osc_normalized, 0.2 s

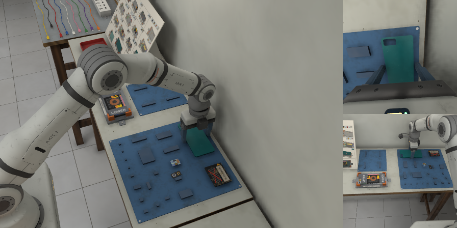R 678 145 16, -1 0 -100, 100 3 -1, 85. Camera 291 -598 965, 26 66 -71, 94 -35 2

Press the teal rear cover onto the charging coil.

[0.000, 0.000, 0.000, 0.000, 0.000, 0.000, -0.55]
